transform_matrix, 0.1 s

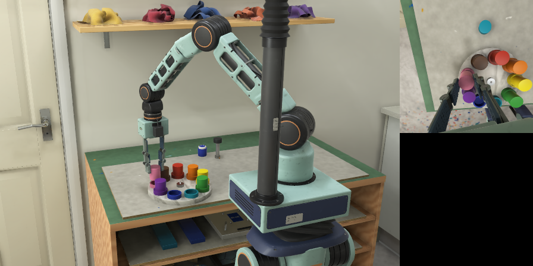R 474 295 968, 1 0 -100, 18 -98 0, 39. Base. Camera -1020 667 1607, 89 -33 -32, -35 -94 0
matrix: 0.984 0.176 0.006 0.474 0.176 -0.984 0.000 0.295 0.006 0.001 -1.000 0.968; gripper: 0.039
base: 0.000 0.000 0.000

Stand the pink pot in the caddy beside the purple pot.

matrix: 0.984 0.177 0.003 0.471 0.177 -0.984 -0.005 0.290 0.002 0.005 -1.000 0.965; gripper: 0.026
